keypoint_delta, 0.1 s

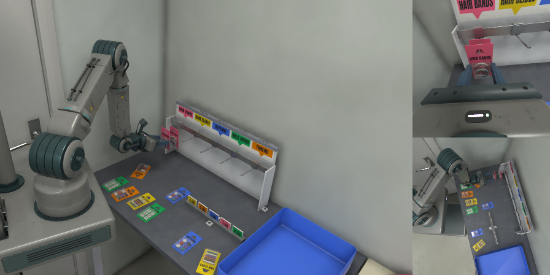R -132 769 1295, 64 32 70, 74 0 -68, 44. Base. Camera 906, 4 50 87, 100 -8 0

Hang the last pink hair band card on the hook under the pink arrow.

R510510511505491500499492506 B500500500
